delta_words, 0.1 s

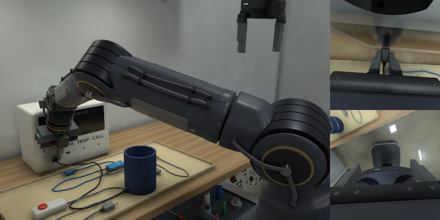R 250 50 821, 0 100 0, 90 0 44, 110. L -338 389 872, -29 90 31, 73 0 68, 17. Base. Camera 447, 0 26 97, 100 -1 0

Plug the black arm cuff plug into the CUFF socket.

R right 0 L right 1 up 1 tipaway 1 open 14 B500500500
